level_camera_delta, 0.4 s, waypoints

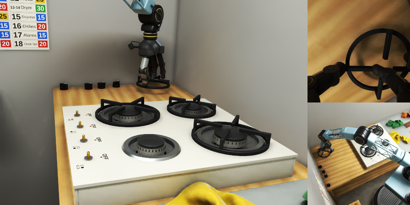R -8 295 1306, 1 100 4, 40 -4 92, 50, tips 0 -37 175, 30 95 176, 0 36 178, -30 95 176. Camera 365, 1 30 95, 100 -4 0

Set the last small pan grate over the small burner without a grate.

R499441356500501500486t500528491i500500500m500457483r500500500
